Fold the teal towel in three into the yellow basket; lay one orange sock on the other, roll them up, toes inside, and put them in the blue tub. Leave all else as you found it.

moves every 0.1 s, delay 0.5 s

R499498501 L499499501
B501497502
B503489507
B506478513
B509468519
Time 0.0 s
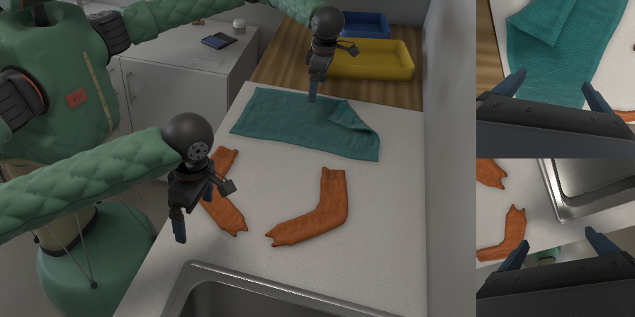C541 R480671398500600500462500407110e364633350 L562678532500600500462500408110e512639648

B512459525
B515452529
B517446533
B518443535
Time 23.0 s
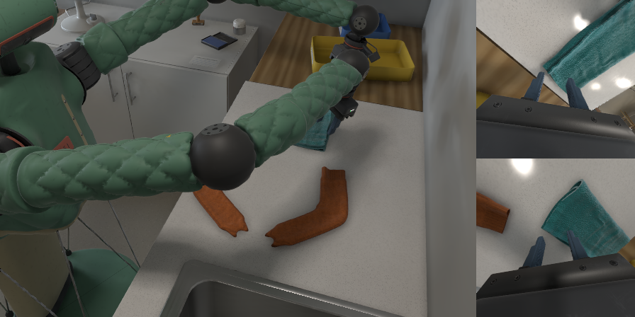C541 R562687501490598517461481590048e490619391 L580687557483598491418481446047e476627618

R486500501498525499500 L486501505501475498500
R492500500499515499500 L491500502501485499500
L496498500500495500500
hold
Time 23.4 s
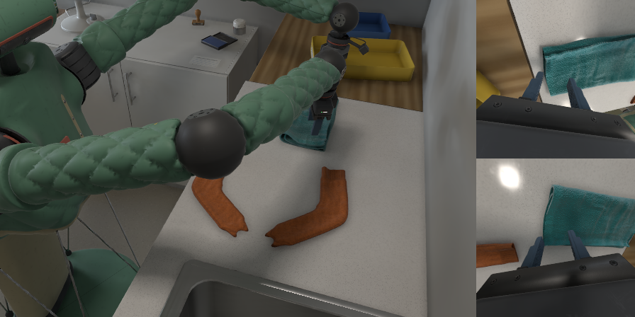C541 R555689503500599516506484599051e486608389 L573688560491599486450484415050e466626629

hold
R497505499500500500500 L498505499
R495512499 L497512500
R495519499 L497519501
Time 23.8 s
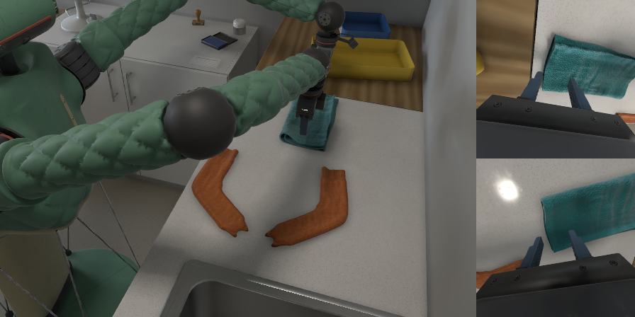C541 R551689503505599514529485595051e483602391 L569689562496599486471485405050e461626633

R496520498 L498520501500501500500
R497518498500501500500 L498517500e509507495
R498514498 L498513499
R498510499 L498509499
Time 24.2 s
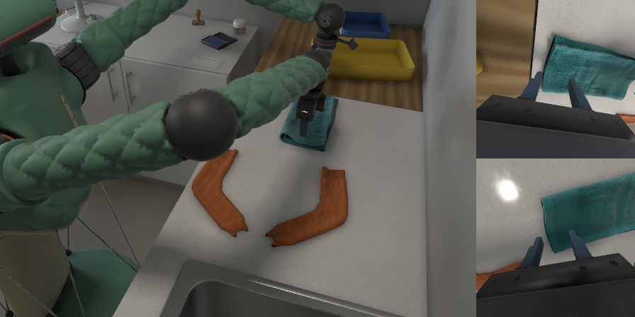C541 R550693503504599514529485595051e483603391 L569693562496599486471485405050e461628633

R498508499 L498509499
R498508499 L499508499
R499508499500500500489 L499507499500500500489
R500504501502500499500 L498503497498500500500
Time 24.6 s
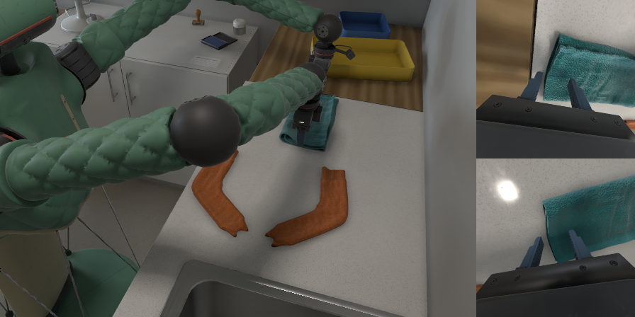C541 R550701503504599514530485594051e485606391 L569700562496599486470485406050e461630634

R500500503504500499476 L498500495496500501476
R500499503505500498500 L497499495495500502500
R501500503506500498490 L498499495495500502490
R501499504505500499490 L498499495496500501490
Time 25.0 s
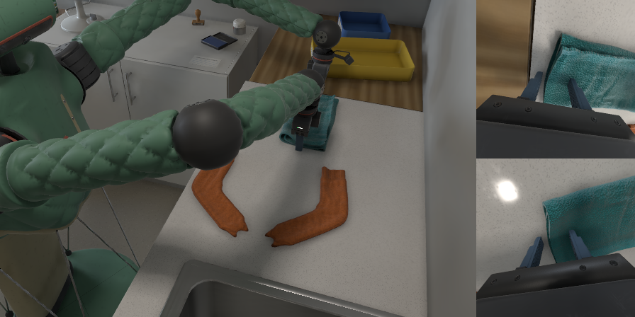C541 R550705503504599514530485594051e486608391 L569704562496599485470485406051e462632634

R500500503502500500491 L498499495498500501491
R500500503499500500500 L497498495500500500500
R500500502497500501495 L497499496502500499494
R500499502497500501495 L497499496504500499494
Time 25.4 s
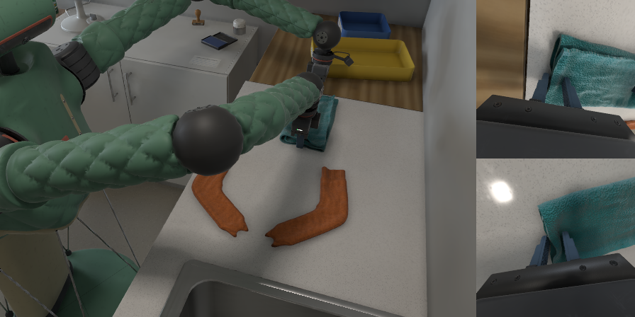C541 R550705505507598521529478593018e486610388 L568704561494597479471478407018e462634635

R500500502497500501500 L498500495504500499495
L498500496502500500495
R499501500499500500500 L499502499501500500500e508500493
hold
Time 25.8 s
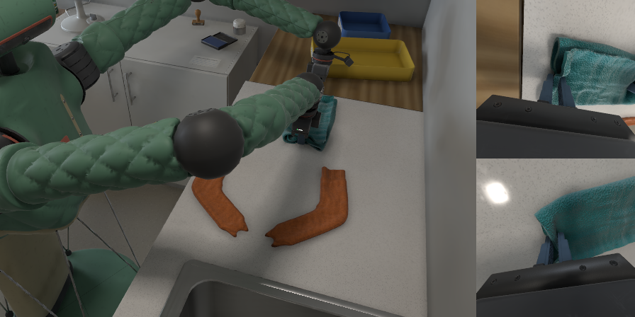C541 R551704506507598521529478593008e487610389 L568704559494597478471477407009e462634635

hold
hold
R500493500496500499500 L499494499499500498500
R500485500492500499500 L498486498499500497500
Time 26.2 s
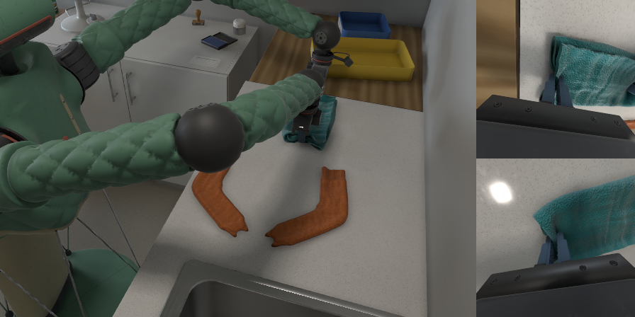C541 R551704507506598519529481594008e487610392 L567703558494598482471481406005e462632634

R499478501490500498500 L498479499499500496500
R498476500490500498500 L497475498499500495500
R498476499491500498500 L497476497498500496500e498495500
R499480499492501498500 L498480497498500497500
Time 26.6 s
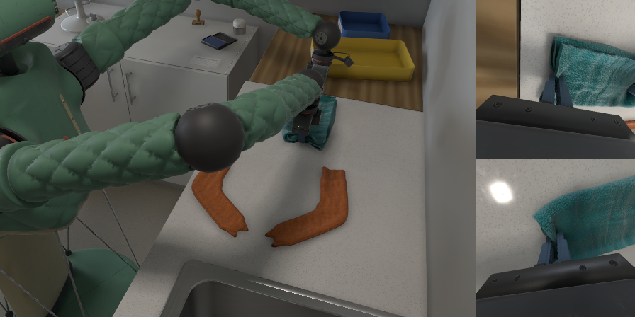C541 R551703507506599515529484594007e487609393 L568702558496598481470481406005e462632634

R499489499 L500488498499500498500
R499496499498500500500
hold
hold
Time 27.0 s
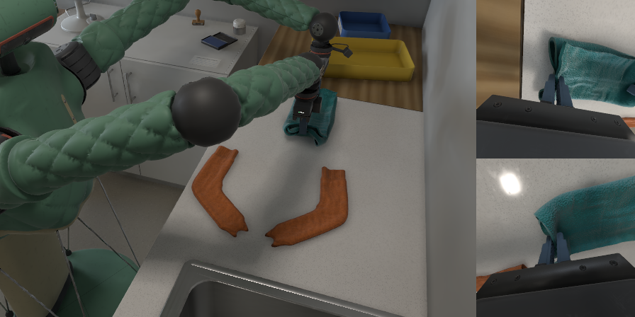C541 R551694507509600501529496596007e484601401 L567693558502598479469480407005e458630636

hold
hold
hold
R499499499
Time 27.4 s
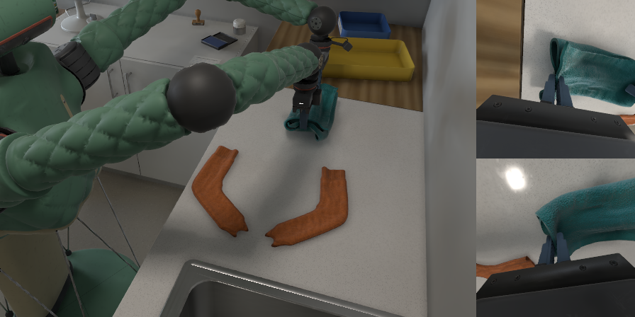C541 R551692507509600498530499595007e483599404 L567692558503598479469481407005e458629636

R501498498499499499500 L498498498
R507494493497495497500e502502509 L497493493498496497500
R515488486494491495500 L496488488495491494500
R522483480490488492500 L495482483492486492500
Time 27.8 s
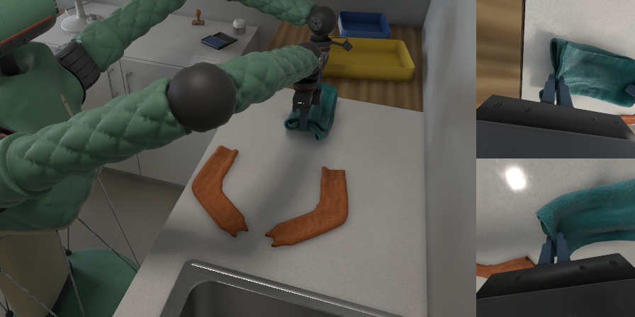C541 R551692508509600498530499595007e483598404 L567692558503598479469481407005e457629637

R527480477488485490500 L494480479490483490500
R529480476488484490500 L494480477490483489500
R530481475488483489500 L495481475491483488500
R531484476489483488500 L495483473492482488500e495496502
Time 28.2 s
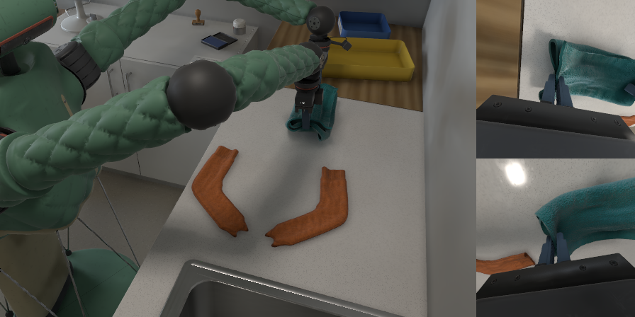C541 R556689504515599493521503598007e482596405 L566689554511596475476478405005e455629638

R531486478491484487500 L495486472493482488500
R532488479492484485500 L496488469495482487500
R532490481493483485500e500501499 L495491468496483487500
R532493481493483485500 L495492467496483486500
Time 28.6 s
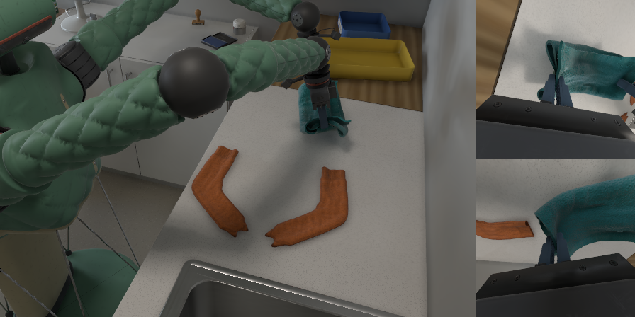C541 R567682495530594483502517598007e479592405 L565682546531590468494468405005e449630643

R531493482494484485500 L495493469496483486500e517491485
R525493486496487487500e508514487 L496493473497486488500
R518494489497490490500e512522483 L496494479498489491500
R509497493498494495500e511520490 L497497488498494496500
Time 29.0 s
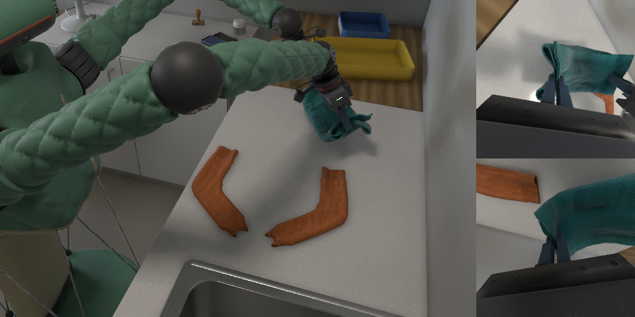C541 R581678486553583482483531594007e477588402 L563678533554579472511460409005e449626642

R503498497499498498500 L498497496499497498500
hold
R498497501500500499500 L498498501500500500500
hold
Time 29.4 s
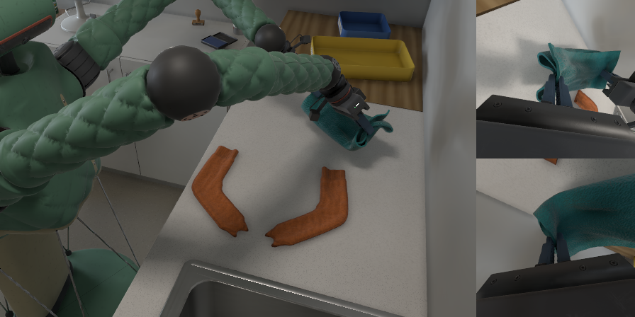C541 R593676480570571489471542586007e477590396 L562676522572567483523453414004e454623637

hold
hold
hold
hold
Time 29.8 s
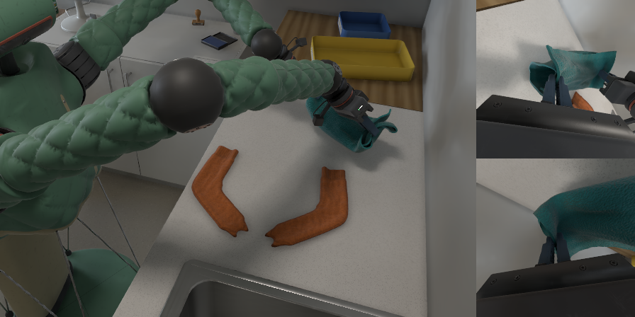C541 R594676480571570489471542586007e478591395 L561675522573566483523453415004e454623637

hold
hold
hold
hold
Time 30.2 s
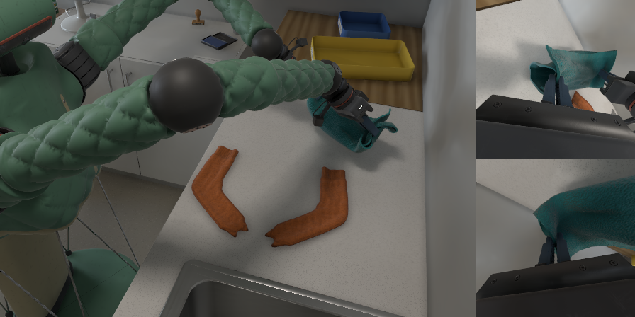C541 R594676480571570489471542586007e478591394 L562676521573566483523453415004e455623637

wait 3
Le506508498
Le507517500
L499499499e508522501
Le508525502
Le508524501
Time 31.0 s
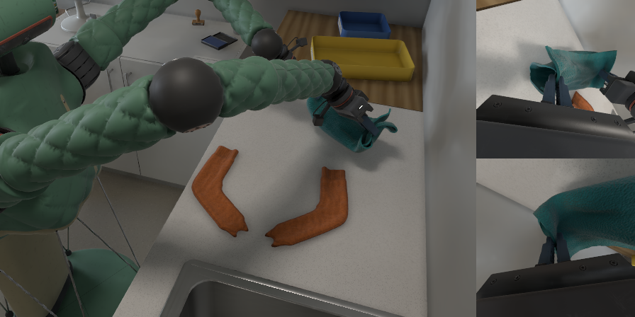C541 R594676480571570489471542586007e478591395 L562675522573566483523453415004e454623637

Le508524500
Le508523499
Le507523500
Le507522499
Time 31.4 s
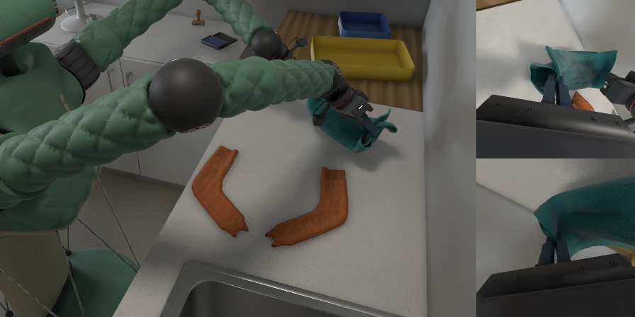C541 R594676480571570489471542586007e478591395 L562676522573567483523453415004e456630638

Le507524499
Le507523498
Le507521497
Le507522497
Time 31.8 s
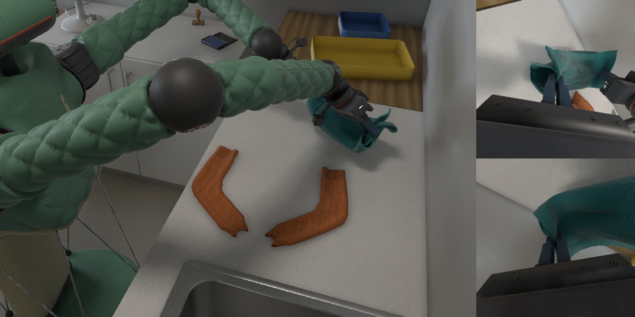C541 R594676480571570489471542586007e478591395 L562676522573567483523453415004e457639639

Le506523498
Le506522497
Le506523497
Le507523495
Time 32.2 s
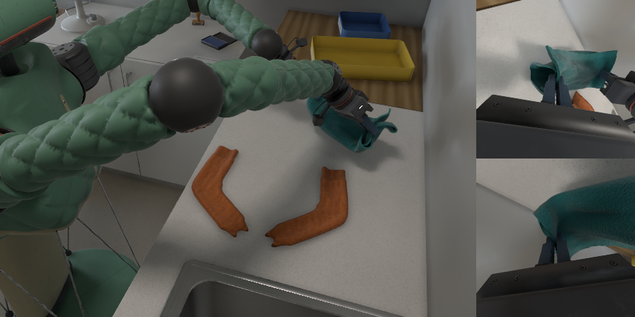C541 R594676480571570489471542586007e478591395 L562676522573567483523453415004e459648640

Le507523496
Re506510504 Le506523495
hold
hold
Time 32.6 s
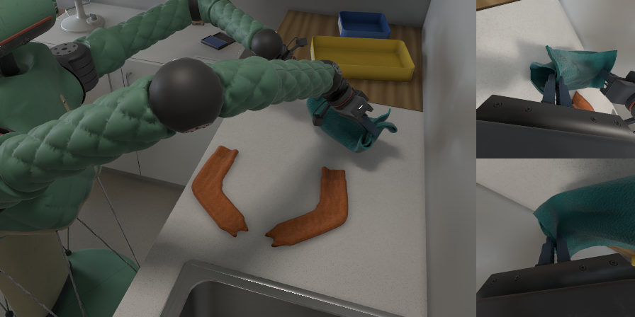C541 R594676480571570489471542586007e478591395 L562676522573567483523453415004e460656639

hold
hold
hold
hold
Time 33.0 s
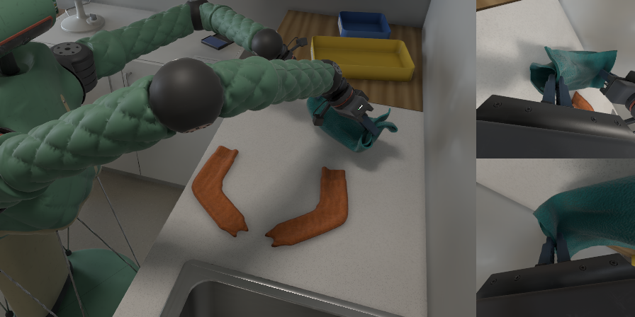C541 R594676480571570489471542586007e478591394 L562676522573567483523453415004e462663638

hold
B502503501
B505510504
B508518507
B511525509
B514530511
B517537514
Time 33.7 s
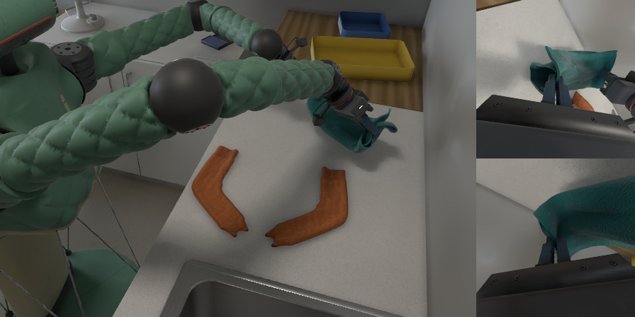C541 R594676481571570490471542586007e478591395 L562675522573566483523453415004e462663639

B519542516
B521547517
B523549518
B524553520
